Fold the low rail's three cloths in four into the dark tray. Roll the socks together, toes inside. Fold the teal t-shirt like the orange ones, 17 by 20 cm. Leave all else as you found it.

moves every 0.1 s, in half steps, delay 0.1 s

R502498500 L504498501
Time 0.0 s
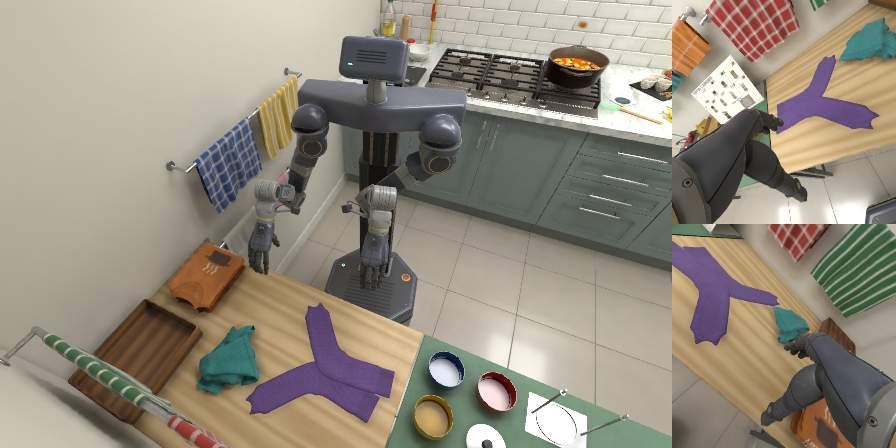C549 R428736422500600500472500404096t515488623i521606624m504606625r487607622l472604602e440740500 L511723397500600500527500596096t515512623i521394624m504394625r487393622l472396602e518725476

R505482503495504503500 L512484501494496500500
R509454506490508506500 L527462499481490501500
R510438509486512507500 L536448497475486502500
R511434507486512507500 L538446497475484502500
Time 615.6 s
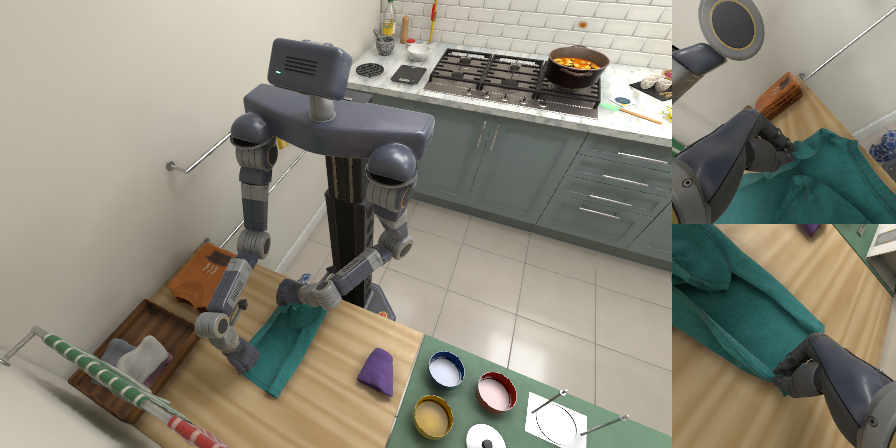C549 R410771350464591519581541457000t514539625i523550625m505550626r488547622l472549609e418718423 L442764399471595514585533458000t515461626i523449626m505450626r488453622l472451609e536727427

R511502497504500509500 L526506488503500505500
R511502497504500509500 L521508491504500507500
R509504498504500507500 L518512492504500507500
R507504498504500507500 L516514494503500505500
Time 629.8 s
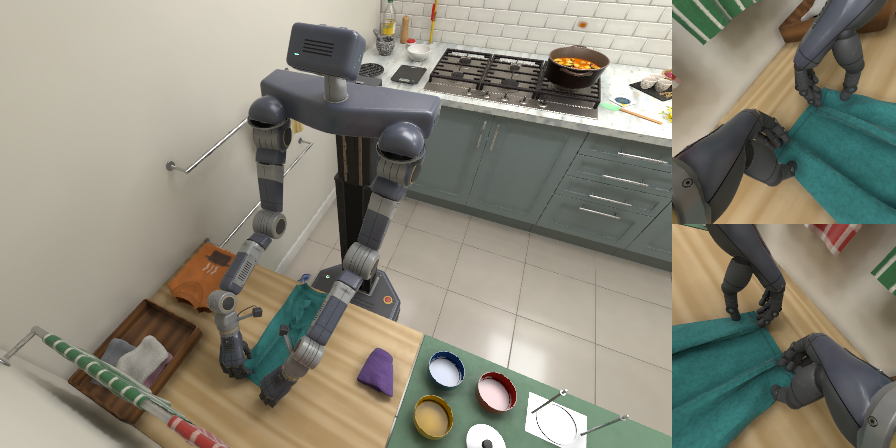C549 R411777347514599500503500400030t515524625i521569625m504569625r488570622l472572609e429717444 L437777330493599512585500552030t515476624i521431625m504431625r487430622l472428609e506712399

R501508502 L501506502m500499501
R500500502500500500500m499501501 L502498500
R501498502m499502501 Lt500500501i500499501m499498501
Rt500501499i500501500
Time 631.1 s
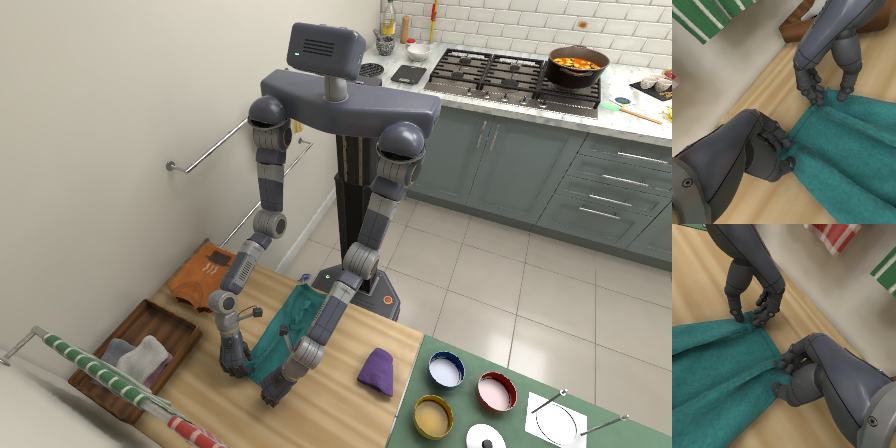C549 R411777347514599500502499400018t515529625i521563625m504563625r488562622l472564609e429717444 L436777330493599511585500552015t515469624i521440626m504437625r487437622l472435609e505712399

Rt500505500i500495500m500495500r500494499l500496500 Lt500496500i500506500m500504501r500505500l500505500
Rt500506500i500495500m500495500r500494499l500496500 L501506502t500496500i500506500m500504501r500505500l500505500
Rt499506500i500494500m500495500r500494500l500495500 Lt500495500i500507499m500504500r500506500l500505500
Rt499507500i500494500m500495500r500495500l500495500 Lt500495500i500508499m500505500r500506500l500505500
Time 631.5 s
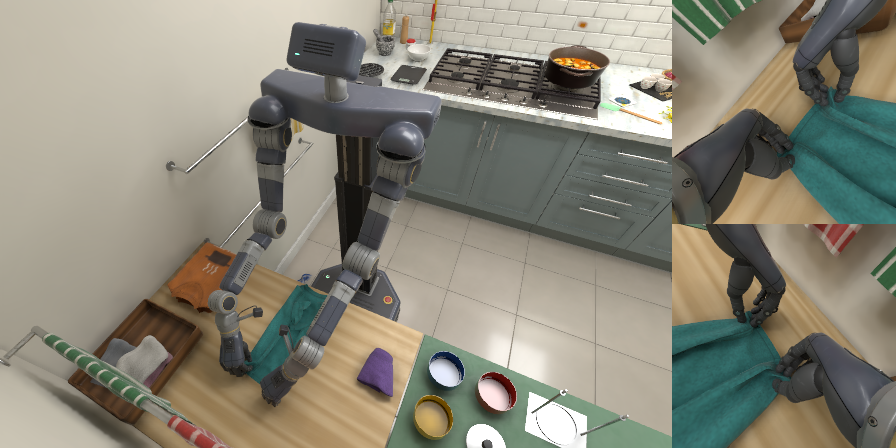C549 R411777347514599500503500400008t516534625i521557626m504558625r487555621l472559609e429717444 L436777330492599511585501552007t515466625i521446626m504442625r487443622l472442609e505712399

Rt499507500i500494500m500495500r500495500l500495500 Lt500494499i500507498m500505500r500506500l500505500
Rt500508499i500493499m500494500r500495500l500495500 Lt500493499m500504500r500506500l500505500
Ri500493498m500496500l500495500 Lt500497499m500505500r500505500l500505500
Rt501516495i499491497m500496498l500496500 Li499501499
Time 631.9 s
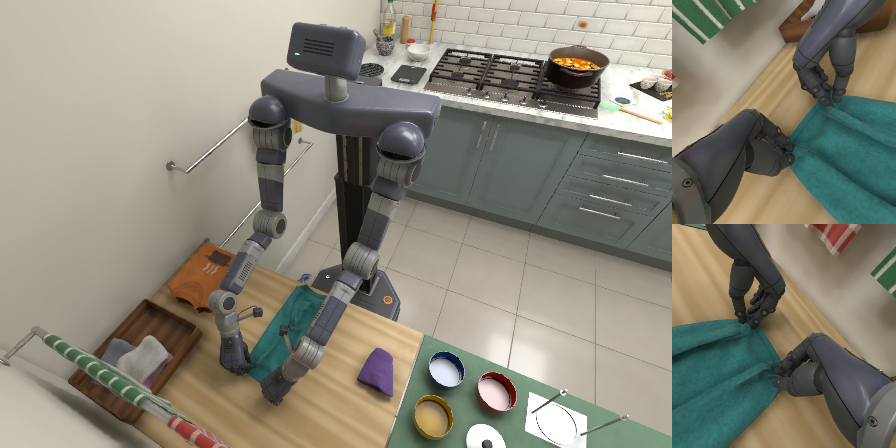C549 R411776346514599500503499400001t515537626i521552626m504554626r487549622l472552609e429717444 L436777330493599511585500552000t515464625i522449626m504448625r487451622l472448609e505712399

R501504504t502528489i498487495m501493496 Li499501500m500505500
Rt503536484i498482492m501491495 Lt500491498i499503499m500501500
Lt501481494i499509497m501502498
Lt503471488i498515493m501505496
Lt503469486i498517492m501507496
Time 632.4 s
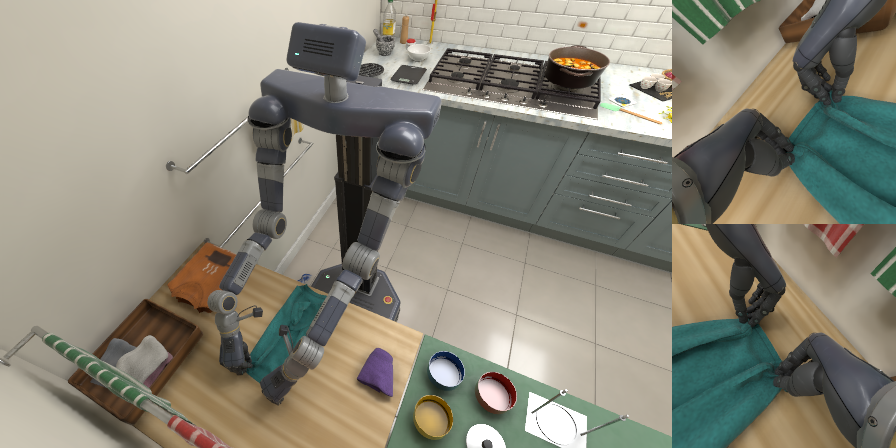C549 R411777347514599500503500400000t515538626i520552626m505553626r487548622l472549609e429717444 L436777330493599511585500552000t515462625i522449626m504451624r487453622l472451609e505712399

R501504504 L505504505m500506497
R500504508 L507504506
R501504511 L507506506
R502504509 L509506506
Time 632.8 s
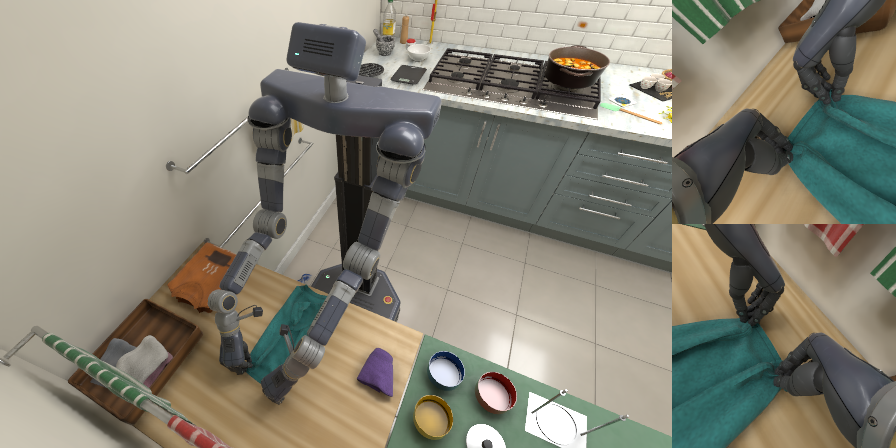C549 R411777347514599500503500400000t515538626i520552626m505553626r487548622l472549609e429717445 L437777330492599511585500552000t514460624i520447626m504451624r487453622l472451609e506713399

R502504509 L509506506
R499504510 L509506506
R499504510 L509508506
R499504510 L511508507
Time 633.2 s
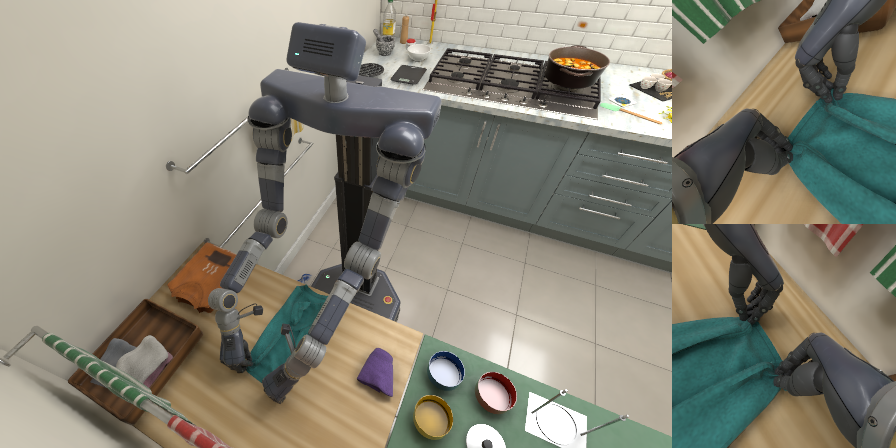C549 R411777348514599500503500400000t515538626i520552626m505553626r487548622l472549609e429718446 L438777331492599511585501552000t514460624i520447626m504451624r487453622l472451609e506713400

R501504511 L510508509
L509508506
R500504506 L507506506
L507508506
